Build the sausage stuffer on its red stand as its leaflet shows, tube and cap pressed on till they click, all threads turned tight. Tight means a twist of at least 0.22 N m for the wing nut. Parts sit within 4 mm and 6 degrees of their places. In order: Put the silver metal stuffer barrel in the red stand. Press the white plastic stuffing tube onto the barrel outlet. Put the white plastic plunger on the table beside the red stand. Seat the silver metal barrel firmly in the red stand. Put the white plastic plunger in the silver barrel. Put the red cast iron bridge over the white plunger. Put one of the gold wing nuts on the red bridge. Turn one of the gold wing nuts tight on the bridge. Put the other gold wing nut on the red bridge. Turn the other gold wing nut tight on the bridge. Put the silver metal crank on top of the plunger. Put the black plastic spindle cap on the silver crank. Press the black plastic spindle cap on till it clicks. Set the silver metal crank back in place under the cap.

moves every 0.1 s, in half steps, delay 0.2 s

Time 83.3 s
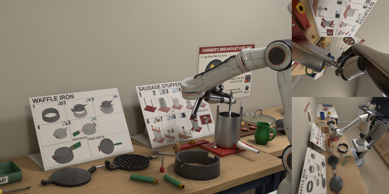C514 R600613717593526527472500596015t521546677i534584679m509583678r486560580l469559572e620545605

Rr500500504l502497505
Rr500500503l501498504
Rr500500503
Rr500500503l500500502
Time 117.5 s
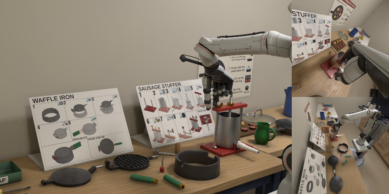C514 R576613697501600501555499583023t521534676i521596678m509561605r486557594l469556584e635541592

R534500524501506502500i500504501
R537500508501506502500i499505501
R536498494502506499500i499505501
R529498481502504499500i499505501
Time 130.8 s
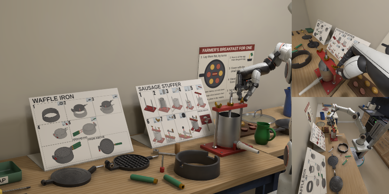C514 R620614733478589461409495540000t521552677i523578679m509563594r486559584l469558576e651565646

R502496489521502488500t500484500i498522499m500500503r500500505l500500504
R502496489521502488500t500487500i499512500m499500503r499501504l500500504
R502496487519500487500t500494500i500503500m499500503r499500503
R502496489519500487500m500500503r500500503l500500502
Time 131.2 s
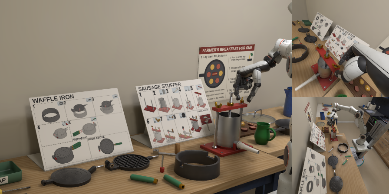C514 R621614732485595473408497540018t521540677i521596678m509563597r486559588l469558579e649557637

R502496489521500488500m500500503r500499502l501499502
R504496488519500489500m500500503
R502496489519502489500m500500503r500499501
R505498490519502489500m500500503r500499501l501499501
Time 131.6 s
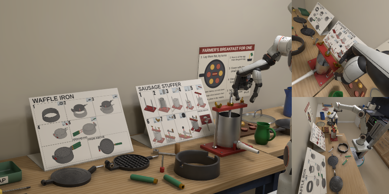C514 R622614731494599487408499540026t521533677i521600678m509563601r486559592l469557583e647551627

R515498495r500499501
R527498497503502497500m500500502
R535500490500504500500
R534500477500506500500
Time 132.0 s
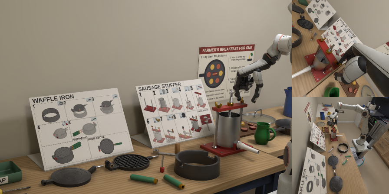C514 R624613730501600500409501541026t521533677i521600678m509562604r486558593l470556584e645547618

R525500464502508499500i500496499
R509498454500508500500i500495499
R490498455499506498500i501494499
R474498461497506499500
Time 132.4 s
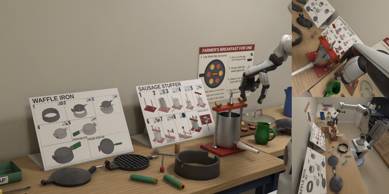C514 R631614726501600500411501545027t521533677i521602678m509562605r486557594l470555584e646545613

R460500476498506501500
R455500492500506500500
R459500510499504498500i500502501
R468500524500504500500i500503501
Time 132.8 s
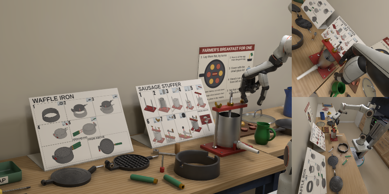C514 R627614719501600500414501550023t521533677i522595677m509562605r486557594l470555584e644542604

R485500535500506500500i499504501
R501498538500508500500i499504501
R518498534501508502500i499504501
R533500522503508501500i499504500
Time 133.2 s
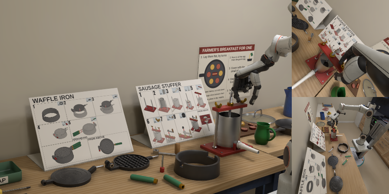C514 R620614723502600499416502554024t521534677i522596678m509562605r486557594l470555584e643543607

R540500505502508499500
R539500491502506499500
R533498474502506499500
R521498463500508500500i500496500
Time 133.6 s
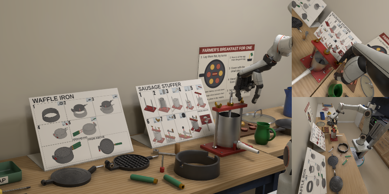C514 R625614728501600499419502559027t521534677i521602679m509562605r486557594l470555584e644544610

R504498456500508500500i500494499
R487500456500506500500i500493499
R468500464499506498500i501494499
R458500477497506499500i501495500
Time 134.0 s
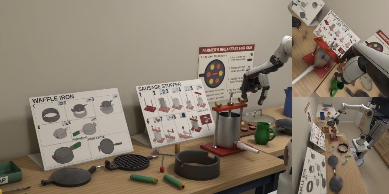C514 R630614722501600500423501563027t521533677i520603678m509562605r486557594l470555584e644542602

R454500495498504501500i501498500
R458500513498504501500
R472500529500506500500i500503500
R487500536500508500500
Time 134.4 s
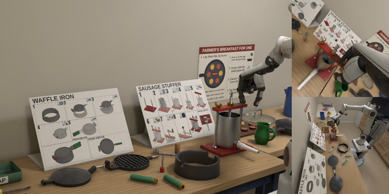C514 R623614717501600500426501567023t521533677i522595677m509562605r486557594l470555584e642541596

R504500537500508500500i499505501
R520500533502506499500i499505501
R534498520502506499500i499505501
R542498504503508501500
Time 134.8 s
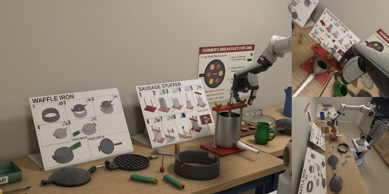C514 R619614724501600498429502571024t521534677i522596677m509562605r486557594l470555584e642542602

R540498486503508501500i499501500
R531500472500508500500i499498500
R516500461499508498500
R501500455499506498500i500495499
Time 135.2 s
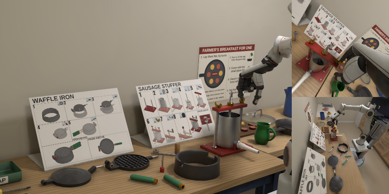C514 R627614726500600499433501574028t521534677i521603679m509562605r486557594l470555584e643542602

R484498459499506498500i501493499
R467500467500506500500i502493499
R456500484500506500500i502494499
R453500499498506501500
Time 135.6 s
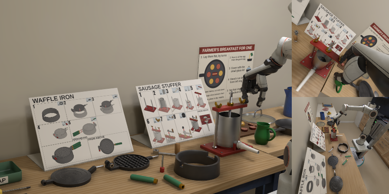C514 R628614718501600499438501578027t521533677i520602678m509562605r486557594l470555584e642541593

R460500518497506499500
R473500531499506498500i500502500
R490500537500506500500i499504501
R504500537501506502500i499505501
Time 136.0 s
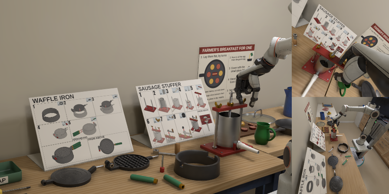C514 R618614719501600499442502582023t521533677i522594677m509562605r486557594l470555584e641541593

R509500525i499505501
Ri499504501
Ri499504501
Ri498504500
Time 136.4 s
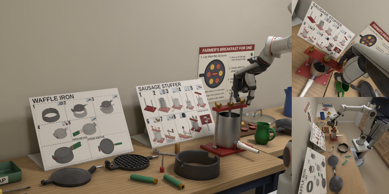C514 R618614725501600498445502583024t521534677i522597678m509562605r486557594l470555584e641541597

R504498501
R517498507500504500500
R531498510500506500500
R538500499500508500500i499501500
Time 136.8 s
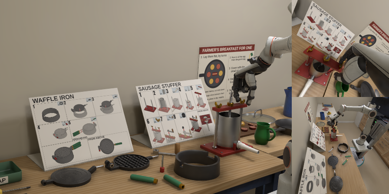C514 R619614725501600499445501583026t521534677i521600678m509562605r486557594l470555584e641541597

R537500485502508499500i500499500
R527498469502508499500i500497500
R515500459500506500500i500496500
R497500456499506498500i500495500
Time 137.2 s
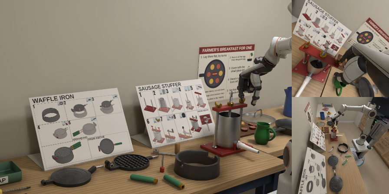C514 R626615725501600499449501586028t521534677i521603678m509562605r486557594l470555584e642541596

R480500460499508498500i501493499
R465500472497508499500i501493499
R457500485497506499500i501493499
R455500505498504501500
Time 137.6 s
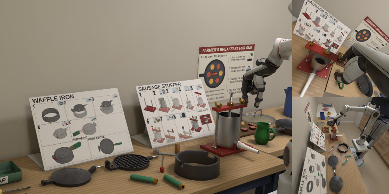C514 R626614717501600500454500589027t521533677i520602679m509562605r486557594l470555584e642540586

R460502520498504501500i501500500
R476502534500506500500
R490502539500506500500i500504501
R508500535500506500500i499505501
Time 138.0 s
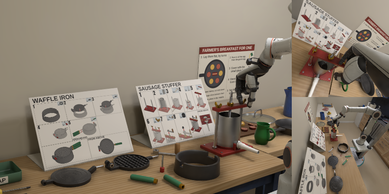C514 R618614717501600499459501591023t521533677i522594677m509562605r486557594l470555584e641540587

R519500525500508500500i499505501
R528500514i499506501
R534500505i499505500
R532500495i499503500
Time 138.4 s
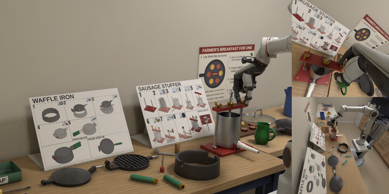C514 R618615724501600498463502593024t521534677i522596678m509562605r486557594l470555584e641541593

R529500486
R523502481i499497500
R518502479i499494499
R514502480i499491499
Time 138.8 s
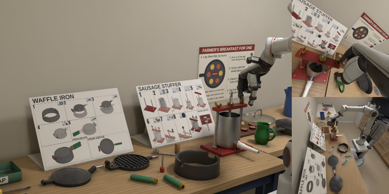C514 R623614724500600499464501593029t521534677i522605679m509562605r486557594l470555584e641541592

R511502483i499486498
R510502486i500483498
Ri501480497
Ri501478497
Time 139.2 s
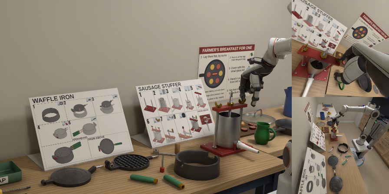C514 R625614722500600499464501593032t521533677i520611679m509562605r486557594l470555584e642540589

Ri502476496
Ri502474496
Ri503472495
R507502491i503470495
Ri503468494
Ri503467494
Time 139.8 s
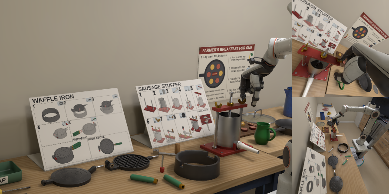C514 R625614722500600499464501593031t521533677i520610679m509562605r486557594l470555584e642540589

Ri504466493
Ri504465492
R511498488499502498500i505464491
R511494488i505463491
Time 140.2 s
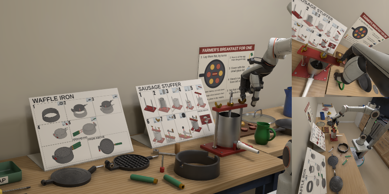C514 R625614722500600499464501593030t521533677i520608679m509562605r486557594l470555584e642540589

Ri505464490
R507494489500500500500i504463490
hold
Ri505463489
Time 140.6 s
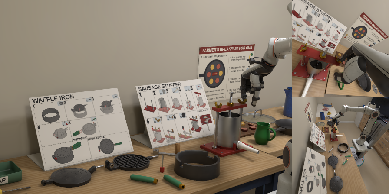C514 R625614722501600499464501593028t521533677i521604679m509562605r486557594l470555584e642540589

Ri506463489
hold
hold
R506494500
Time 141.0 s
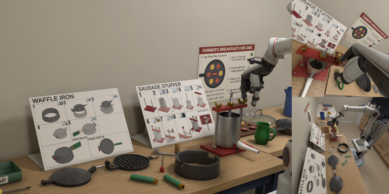C514 R625614722501600500464501593027t521534677i520602678m509562605r486557594l470555584e642540589

R507494513
R505488507i506467489
R503480497
R500464489i504479492
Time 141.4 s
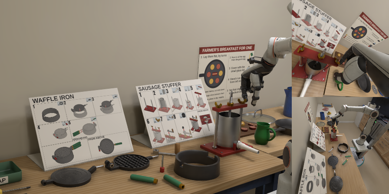C514 R626614725501600500464501593022t521534677i521592677m509562605r486557594l470555584e642541592

R495454491i500499500
R497450499i496525509
R500456500i496528509
R501466497i497520505
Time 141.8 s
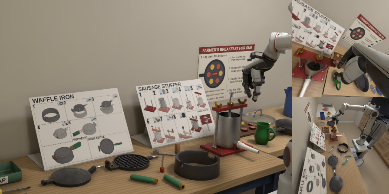C514 R626607724501600500464500593010t521534677i526569669m509562605r486557594l470555584e642540591

R499478498i499509501
hold
hold
hold
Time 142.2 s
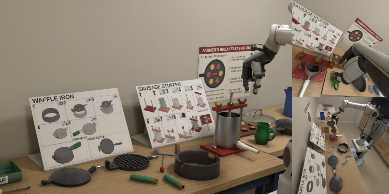C514 R626600724501600500464501593025t521534677i522598678m509562605r486557594l470555584e642541591

R501498497
hold
hold
R500498500t500499500i500503501m500499501
Rt500489502i501515503m499500515
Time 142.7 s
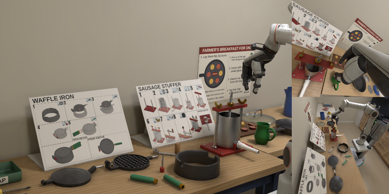C514 R626600724501600500464501593025t521533677i522599678m509562605r486557594l470555584e642541592

Rt500471502i501530502m497514544
Rt500464500i506539499m497554564
Rt500466497i509527498m500580551
Rt500478496i509516497m503567522
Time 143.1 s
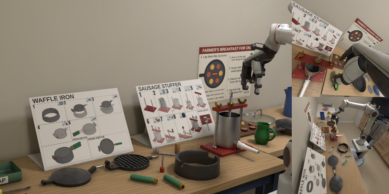C514 R626600725501600499464501593062t521513679i523624681m507569641r486557594l470555584e642541592

Ri506507498m503531502
Rm501511500
Ri501503499
Rm500503500
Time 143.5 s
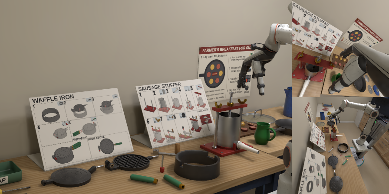C514 R626600725501600500464501593136t521485675i533646678m509645677r486557594l470555584e642541592

hold
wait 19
R494500496t500511501i500494500m500494500
R484500491t500517501i500489500m500488500
R466500482t500516501i500488500m500487500
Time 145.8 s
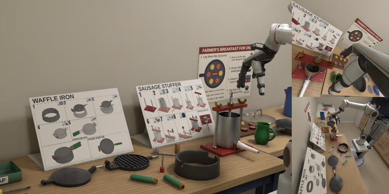C514 R626600725501600500464501593136t521485675i534647678m509649678r486557594l470555584e642541592

R452500477t500513500i500489500m500487500
R444502473t500514500i500488500m500488500
R441502472t500514500i500488500m500488500
R441506472t500513500i500488500m500488500
